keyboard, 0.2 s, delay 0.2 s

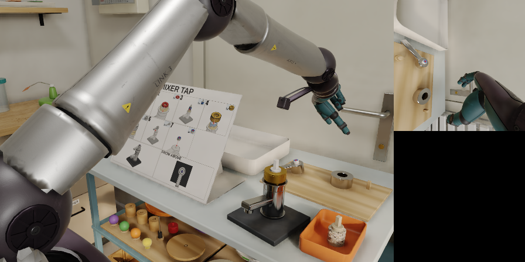R 368 272 842, 61 79 3, -1 -3 100, 79, tips 15 0 124, 24 94 126, 6 94 125, -10 40 66, -21 39 59. Base. Camera 462, 0 32 95, 100 1 0

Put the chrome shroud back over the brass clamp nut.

> d2 f29
